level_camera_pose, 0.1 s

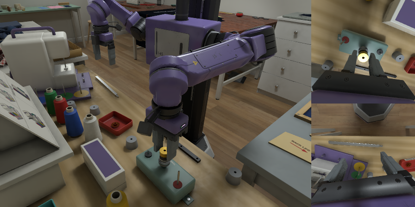R -232 335 914, 0 100 0, 77 0 -64, 94. L 27 391 393, 0 100 0, -73 0 68, 35. Base. Camera 498, 0 53 85, 100 -1 0
R442584479500600500577500436094 L507598348500600500427500568035 B500500500

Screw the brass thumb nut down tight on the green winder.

L507598348500600500420500559042
